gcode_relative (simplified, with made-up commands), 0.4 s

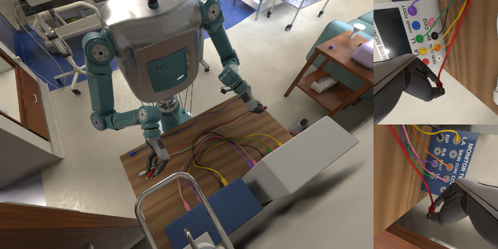R 498 -281 923, 35 -74 -57, 90 43 0, 3, tips 15 33 124, 16 58 126, 7 45 63. L 490 286 916, 32 75 -58, -92 38 0, 3, tips 15 -35 124, 16 -60 125, 6 -45 63. Base. Camera 728 -239 1582, -45 24 -86, 51 86 -3

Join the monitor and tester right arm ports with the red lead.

T1 G91 G1 X40.6 Y41.4 Z22.5 A0.4 B-0.1 C16.4 S0.0
T1 M100 (thumb) 0.5 -2.0 0.5
T1 M100 (index) -0.3 2.5 1.1
T2 G91 G1 X40.4 Y-8.1 Z22.2 A0.2 B0.2 C-15.3 S0.0
T2 M100 (thumb) 0.1 -0.4 -0.1
T2 M100 (index) 0.1 0.6 0.0
